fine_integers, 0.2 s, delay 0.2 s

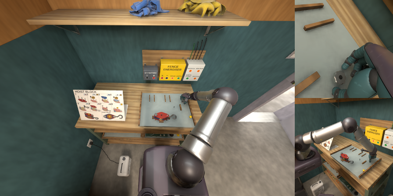R 655 -201 38, 0 -1 -100, 91 42 0, 24, tips 15 19 124, 15 74 125, 6 43 74, -10 40 66, -21 39 59. Base. Camera 20 154 865, 63 2 -78, 3 -100 0
65538,-20098,3776,16834,26494,-73,2449,1517,1919,12432,1520,7409,12545,580,4327,7393,-972,3978,6629,-2091,3872,5933,0,0,0

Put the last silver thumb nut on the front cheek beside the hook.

65491,-19947,3528,16831,26490,-66,2436,1480,1904,12431,1520,7471,12537,619,4385,7346,-977,3986,6594,-2064,3874,5933,-3,-6,1
